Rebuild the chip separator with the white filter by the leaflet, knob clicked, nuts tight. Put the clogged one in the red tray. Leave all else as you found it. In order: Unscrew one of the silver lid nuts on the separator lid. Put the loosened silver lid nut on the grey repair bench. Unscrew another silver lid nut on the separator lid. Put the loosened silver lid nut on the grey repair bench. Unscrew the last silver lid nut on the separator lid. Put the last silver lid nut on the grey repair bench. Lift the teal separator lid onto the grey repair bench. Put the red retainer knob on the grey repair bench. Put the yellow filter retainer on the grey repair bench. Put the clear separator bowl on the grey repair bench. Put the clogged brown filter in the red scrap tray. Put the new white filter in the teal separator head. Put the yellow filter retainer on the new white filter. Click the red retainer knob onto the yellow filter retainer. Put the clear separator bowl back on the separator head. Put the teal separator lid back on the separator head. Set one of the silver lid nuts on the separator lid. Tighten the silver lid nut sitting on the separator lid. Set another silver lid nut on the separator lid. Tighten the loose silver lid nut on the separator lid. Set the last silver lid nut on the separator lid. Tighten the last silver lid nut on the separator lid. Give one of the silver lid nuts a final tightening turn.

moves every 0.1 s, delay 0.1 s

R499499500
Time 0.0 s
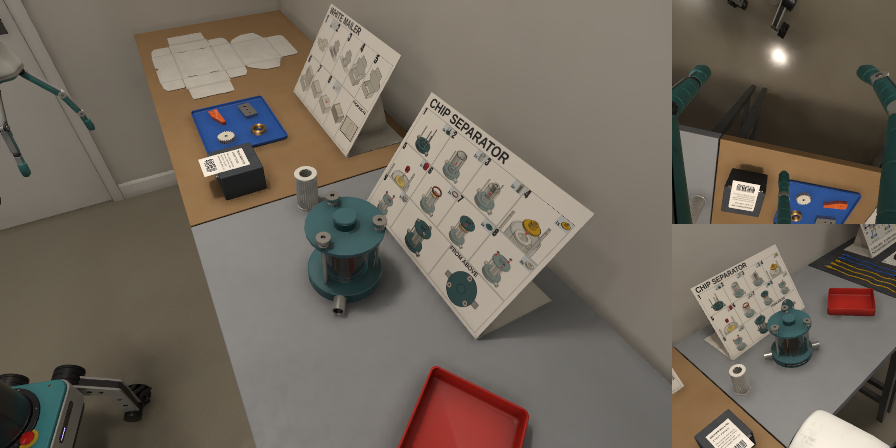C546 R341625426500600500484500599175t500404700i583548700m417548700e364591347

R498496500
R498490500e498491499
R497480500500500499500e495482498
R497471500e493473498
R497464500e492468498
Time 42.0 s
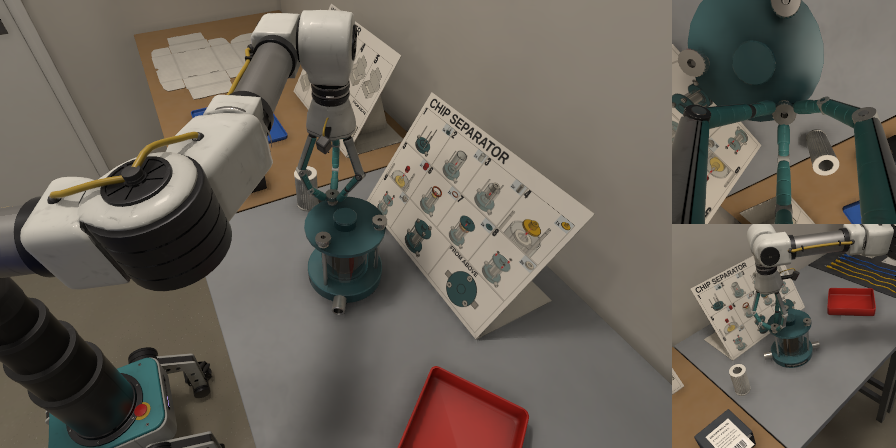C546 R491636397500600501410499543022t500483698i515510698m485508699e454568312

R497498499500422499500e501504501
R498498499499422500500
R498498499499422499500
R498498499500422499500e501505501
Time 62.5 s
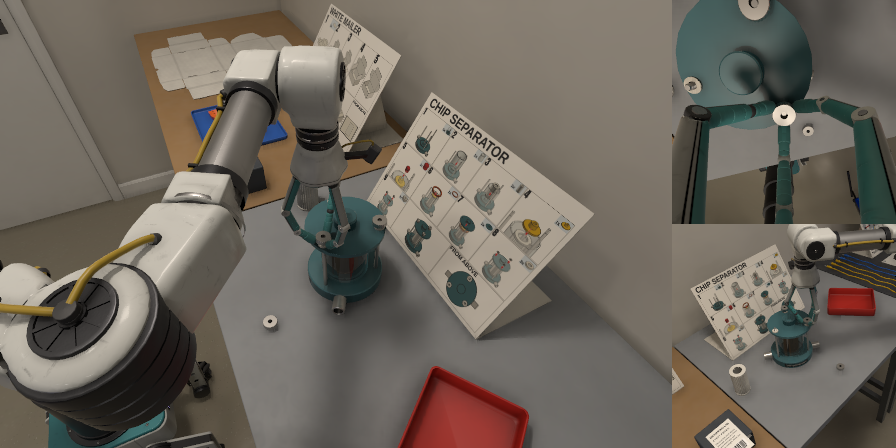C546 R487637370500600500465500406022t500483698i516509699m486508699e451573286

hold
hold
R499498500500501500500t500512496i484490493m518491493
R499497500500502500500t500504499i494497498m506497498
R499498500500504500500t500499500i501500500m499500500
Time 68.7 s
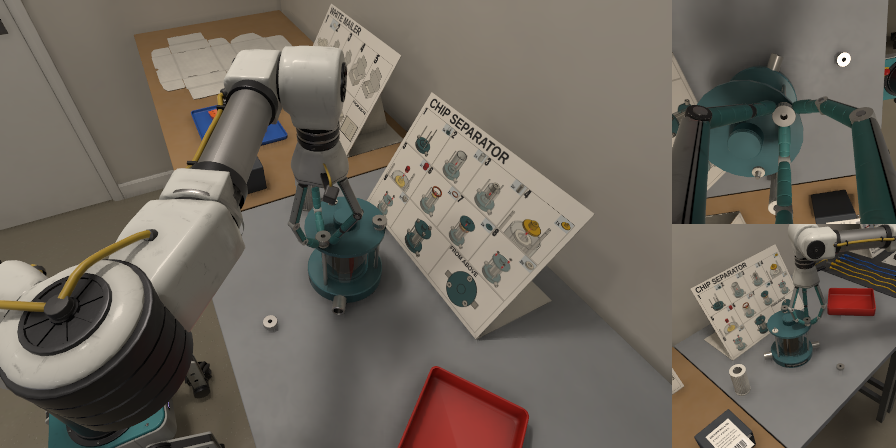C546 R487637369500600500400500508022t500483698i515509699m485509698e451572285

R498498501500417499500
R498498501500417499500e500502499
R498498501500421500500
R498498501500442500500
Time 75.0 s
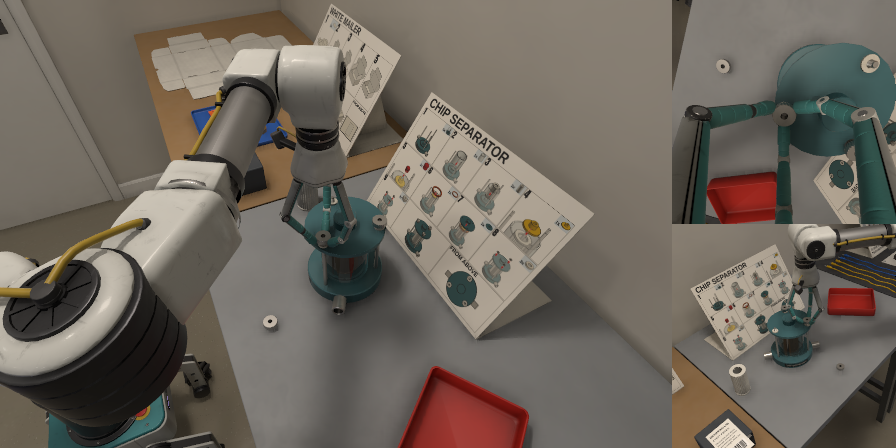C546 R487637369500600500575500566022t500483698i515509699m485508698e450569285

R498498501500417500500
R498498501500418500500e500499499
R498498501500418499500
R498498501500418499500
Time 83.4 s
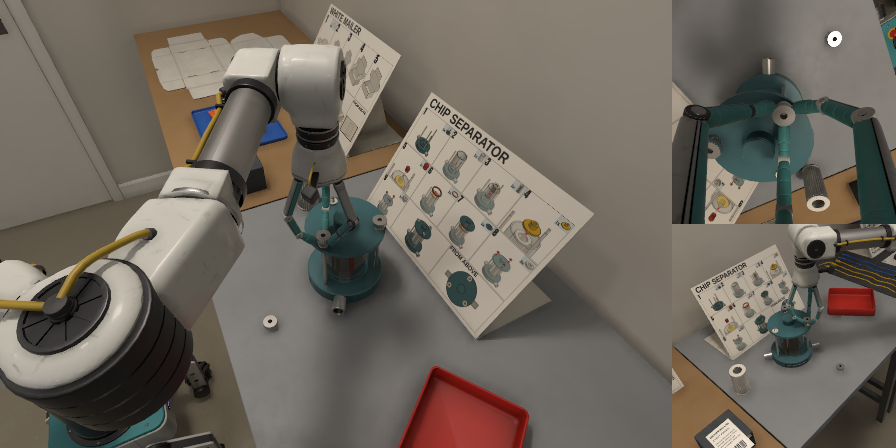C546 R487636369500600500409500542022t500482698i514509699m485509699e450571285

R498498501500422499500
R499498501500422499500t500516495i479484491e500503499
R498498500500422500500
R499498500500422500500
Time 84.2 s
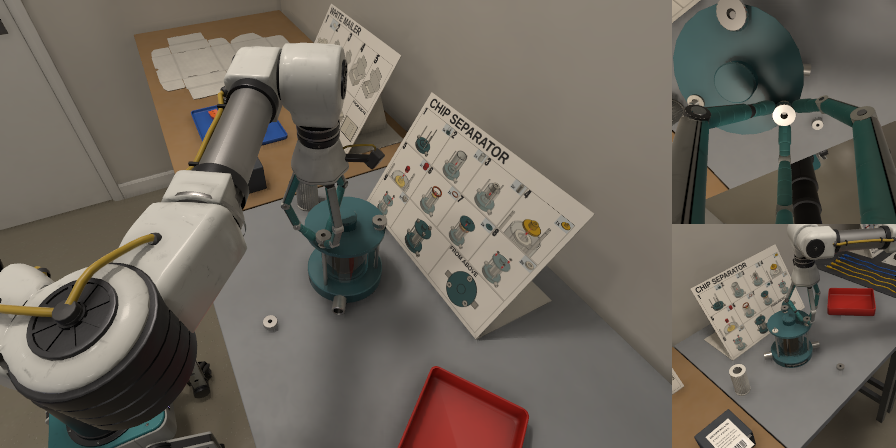C546 R487636369500600500451500413022t500482698i516508699m486509698e451573286

R498494500
Ri477486490m520487492
R499496501
hold
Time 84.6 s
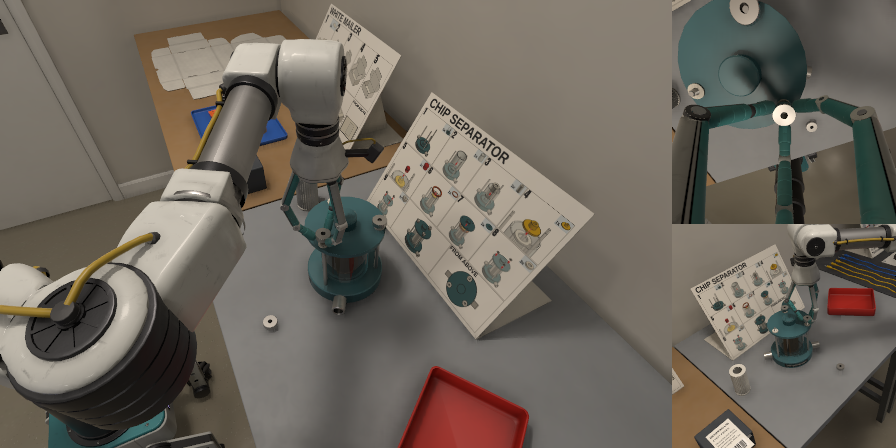C546 R487635369500600500455500411022t500482698i516508699m486509698e451573286

hold
hold
R498492500e499494498
R499487499500503499500
R503483491500518499500
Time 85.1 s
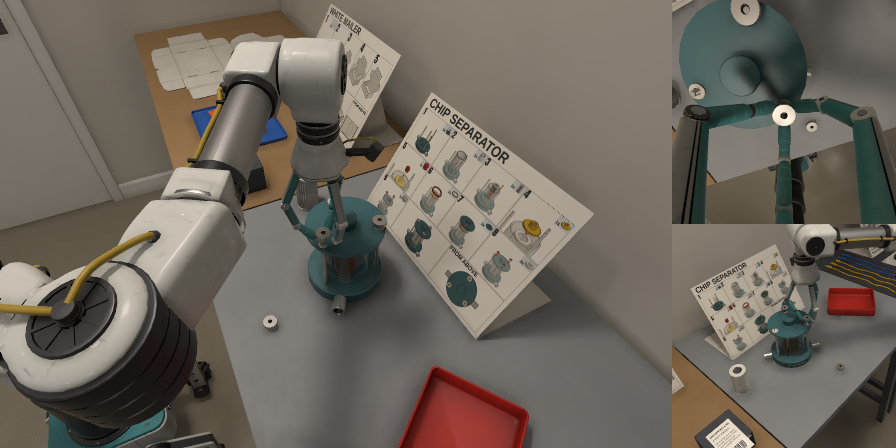C546 R487634369500600500455500411022t500482698i515508699m486509698e451571286

R508485480500537500500
R516490467500555500500
R522495456500565500500e491499473
R524501451500570500500e490501470
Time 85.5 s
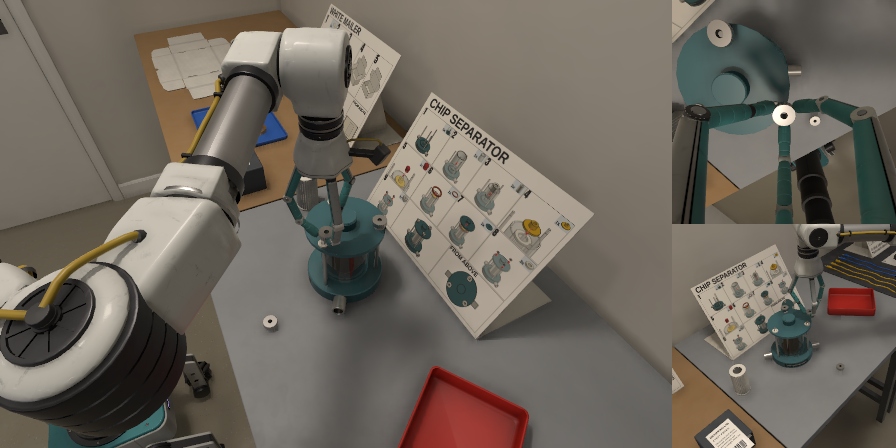C546 R491630363500600500424500435022t500482698i515508699m486509698e449570280

R524508450500572500500e489503470
R522521454500573500500e489508472
R519532460499574500500e491514477
R515543467499574500500e493517482
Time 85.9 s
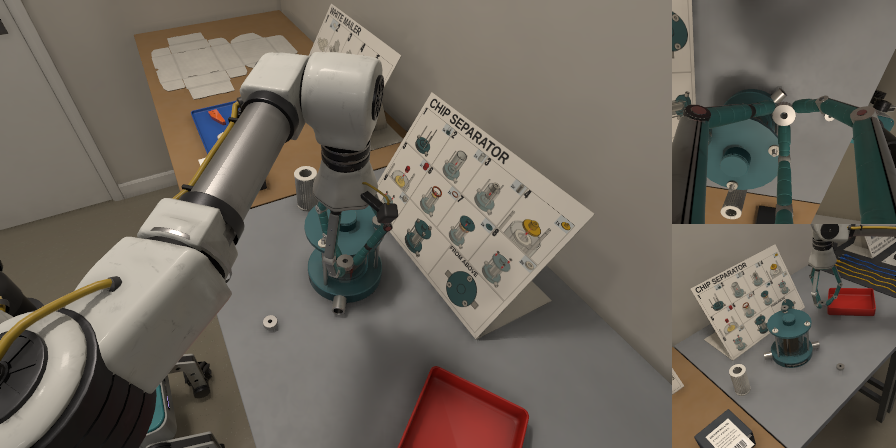C546 R499635346500600501401500517022t500482698i515508699m486509698e446572272

R511550475499574500500i477486489m520486491e495519487
R509553480499573499500e496520490
R507556484500573499500e496521491
R506556487500573499500e497522494
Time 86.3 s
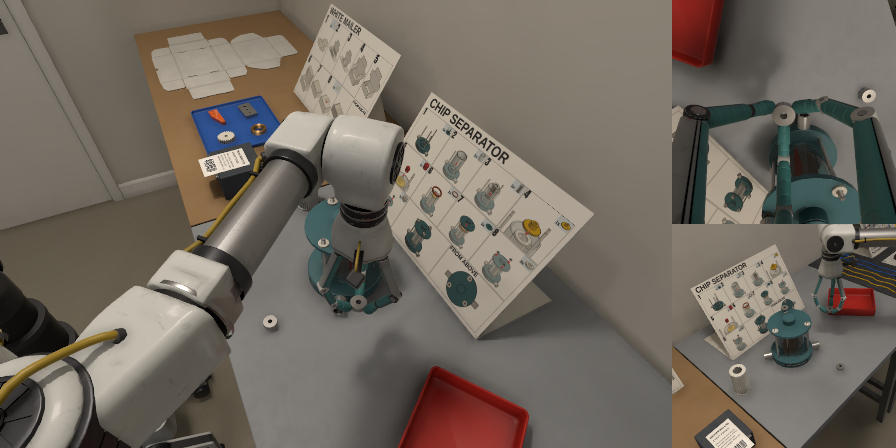C546 R503649339500600500435500576021t500482698i515509698m485508698e444578268

R504555489500574499500e497521495
R503548492500574499500e499519499
R501541494500570499500e499517499
R500532497500552499500i479486491m521488492
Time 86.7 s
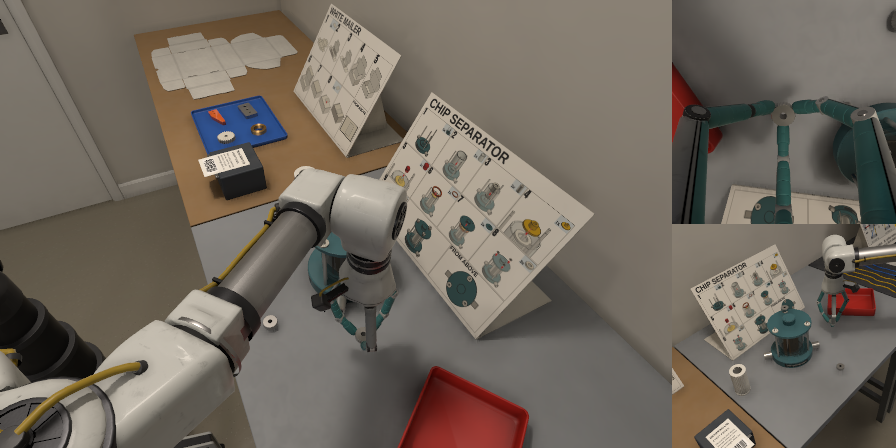C546 R505667336500600500509500600021t500482698i514509698m485508698e444583267

R499526499
R499519500501513500500
R498513501
R498508500
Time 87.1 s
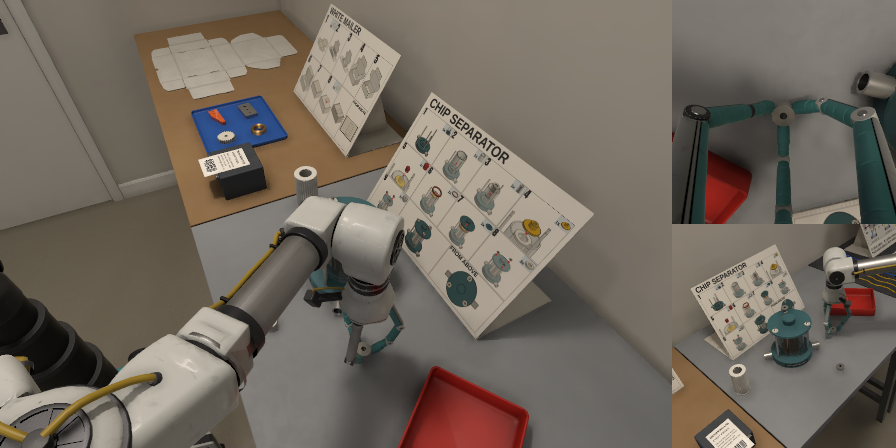C546 R505675335500600500543500590021t500482698i514509698m485508699e444587268

Rm522488491
hold
R499499501
hold
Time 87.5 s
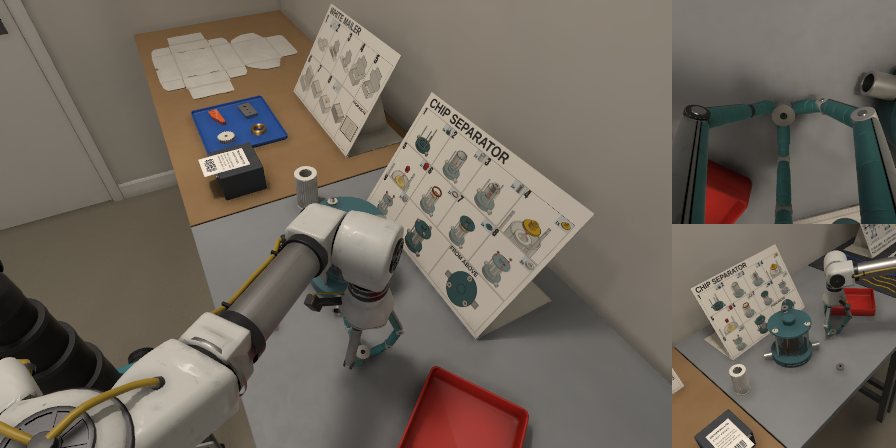C546 R505677335500600500544500590021t500482698i515509698m485508698e444587268

hold
Rt500512496i484489493m516491493
Rt500504499i494496498m506497498
Rt500499500i501500500m499500500
Rt500499500i501501500m499501500
Rt500499500i501501500m499501500
Rt500498500i502501500m498501500
Rt500497500i502501500m498501500
hold
R498496500i502501500m497502500
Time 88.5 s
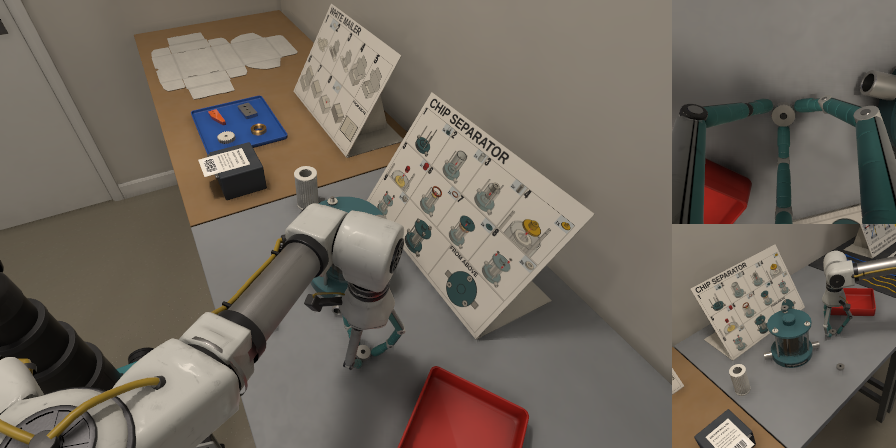C546 R505677335500600500544500590030t500477699i518511699m482510699e444587268

R498488500t500499501i503501501m497502501
R499475501500503500500t500499501
R499457502500519500500i502501501
R500441505500537500500t500499500i501501500e500479499
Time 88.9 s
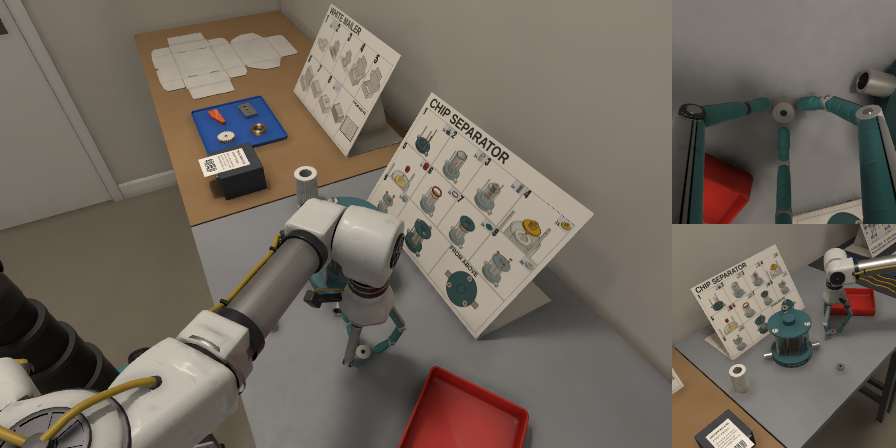C546 R505671335500600500548500588036t500476699i521512700m479512700e444585267

R500431508500554500500e502474503
R500425511500565500500
R501424516500570501500
R502426522500573501500
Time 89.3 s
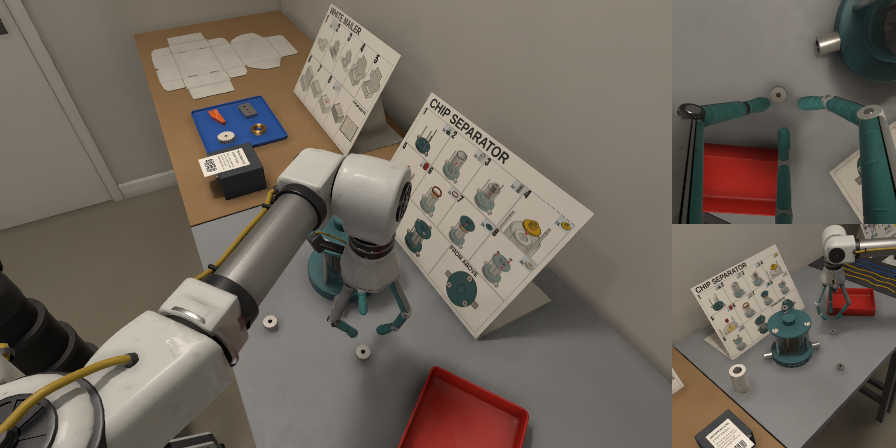C546 R505649338501600501590499543037t500475699i522512700m479512700e444577268

R504433533500574501500e513474532
R506444545499574500500e515473544
R509460558499574500500
R511477568499574500500
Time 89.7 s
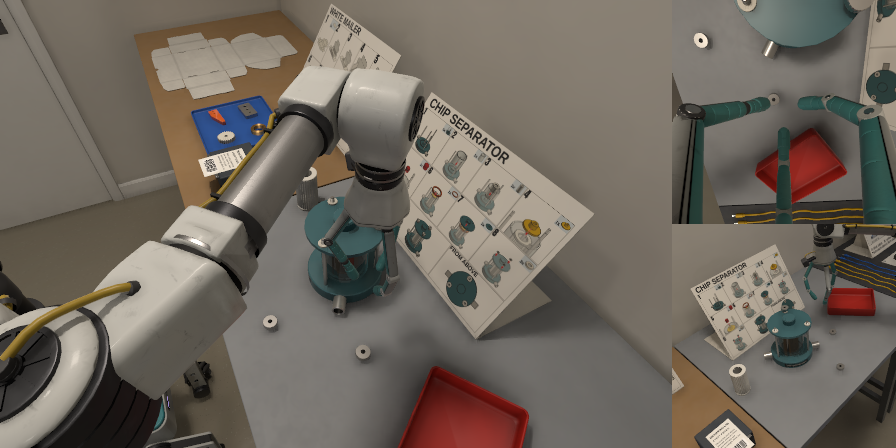C546 R508631350500600500594500466037t500475699i522512700m479512700e449569280

R511489573500574500500
R511496573500574499500e512493571
R509503562500574499500e508496562
R507507548500570499500e504500548
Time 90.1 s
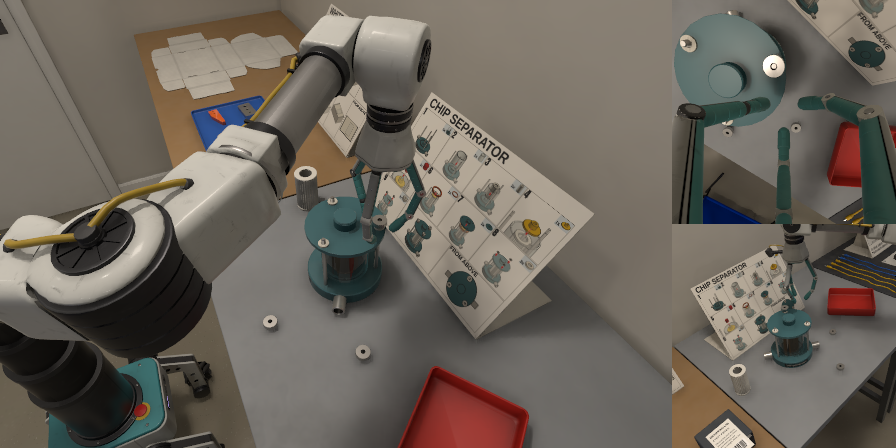C546 R512629372499600500541500409037t500475699i522512700m479512700e453566302

R504507529500552499500e502503530
Re501503515
R500500505501513499500
R498499502
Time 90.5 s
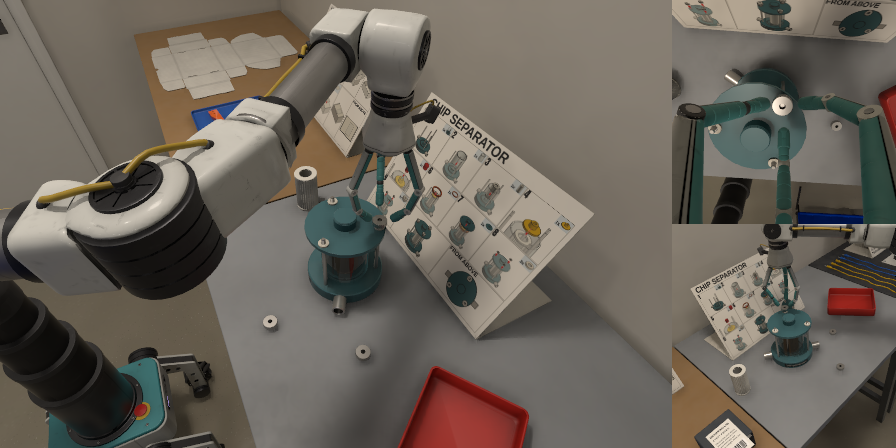C546 R513631380499600500497500400037t500475699i522512700m479512700e454566310

hold
hold
hold
R498507501500506500500
R498514501499512500500
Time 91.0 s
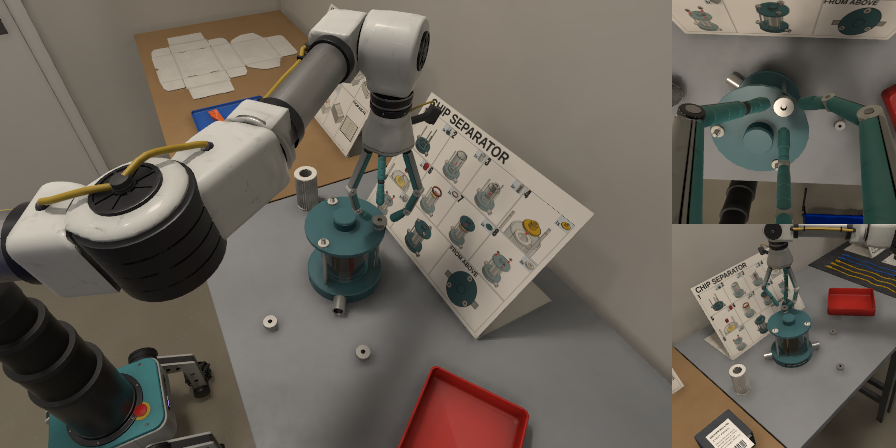C546 R513631380500600500495500400037t500475699i522512700m479512700e454567309

R498518501499513500500
R498516501
R498511501
hold
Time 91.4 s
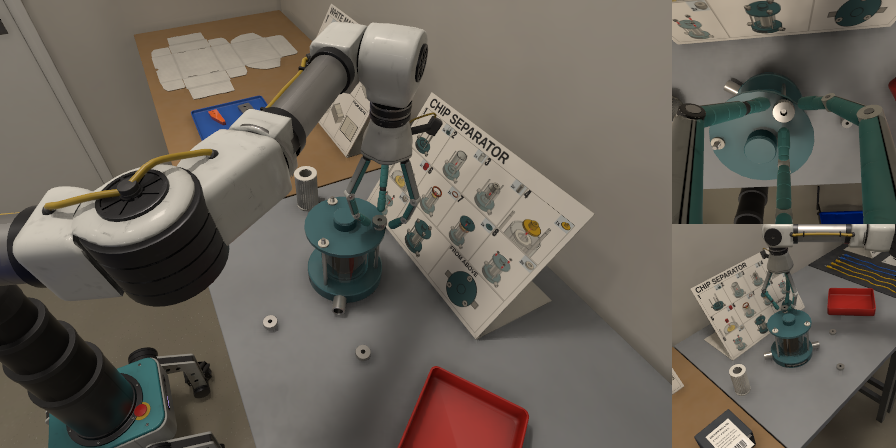C546 R513636380500600500484500401037t500475699i522512700m479512700e454569309

hold
hold
hold
Rt500502500i498499500m503499500
Rt500505500i496498500m505498500
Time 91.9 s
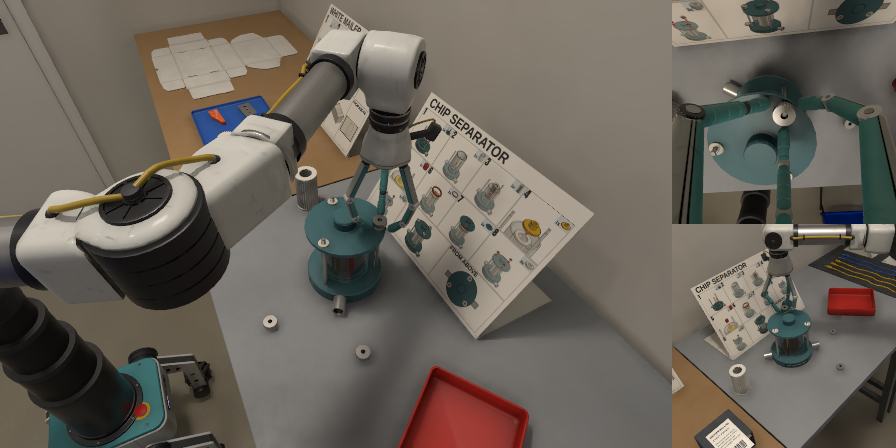C546 R513638380500600500484500401034t500476699i521512699m480512700e454570309

Rm505497500
Rt500505500i496498500m504497500
Rt500502499i497498499m503498499
Rt500508497i490494496m511494496
Rt500513496i484491494m517490493
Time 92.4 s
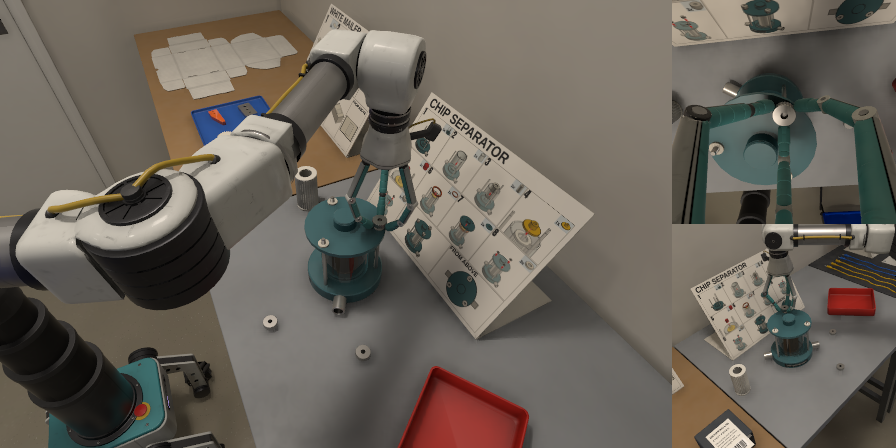C546 R513638380500600500484500401023t500482698i516509698m485509699e454570309

Ri484491494
R498498500500496499500i485491495
R498498500500476500500m516490494
R498498500500452500500e500500501
R499498500500432500500m516491494
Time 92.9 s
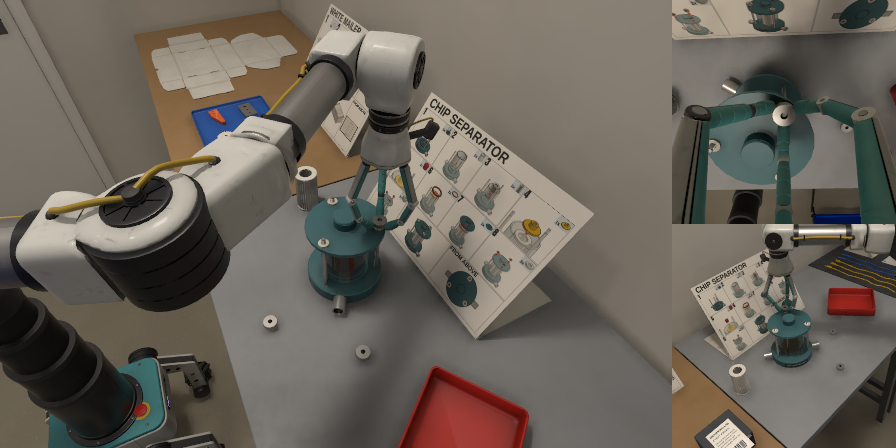C546 R513638380500600500503500400022t500482699i515510699m484508699e454570309

R498498501500422500500
R498498501500419500500
R498498501500418500500t500513496i486489494m519492493e500502501
R498498501500417500500t500515495i483487493m521491492
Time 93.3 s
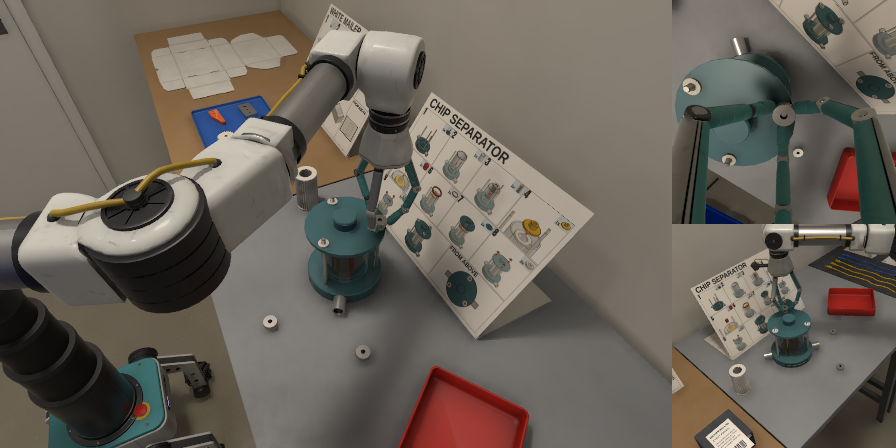C546 R513638380500600500577500436022t500482699i515510699m484508699e454571309

R498498500500417500500t500517495i481485492m524489491
R499498501500417500500t500517494i480485491m524488490
R499498501500417500500e500502502
R498498501500417500500
